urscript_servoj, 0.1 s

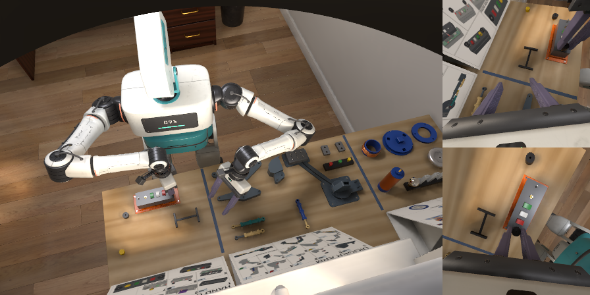R joints 110 23 -98 120 -74 81 163, 321 -45 830, 0 0 -100, -93 -37 0, 24. L joints 64 58 -50 128 -93 82 6, 416 141 851, 25 -43 -87, -86 -51 0, 75. Torso joints 206. Base. Camera 877 108 2062, -50 5 -86, 13 99 -2
servoj([1.9213, 0.3983, -1.7021, 2.0964, -1.2850, 1.4181, 2.8470]) # right
rq_move(206) # right
servoj([1.1133, 1.0124, -0.8711, 2.2336, -1.6276, 1.4336, 0.0966]) # left
rq_move(106) # left
set_torso([0.206])
set_base([0.000, 0.000, 0.0000])

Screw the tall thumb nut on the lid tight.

servoj([1.9211, 0.3983, -1.7020, 2.0966, -1.2838, 1.4184, 2.8494]) # right
rq_move(184) # right
set_base([0.000, 0.000, -0.0004])
